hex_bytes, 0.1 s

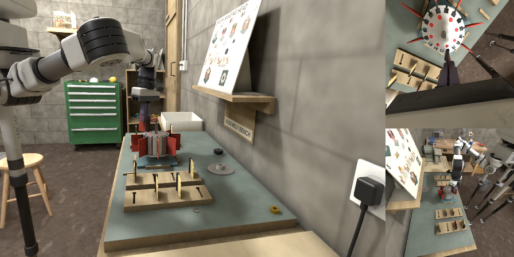R -185 189 903, -8 100 -2, -53 -6 -85, 2. Base. Camera 377, 1 24 97, 100 -3 0

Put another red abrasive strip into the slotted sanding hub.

7EE814841839836802FFF800800800
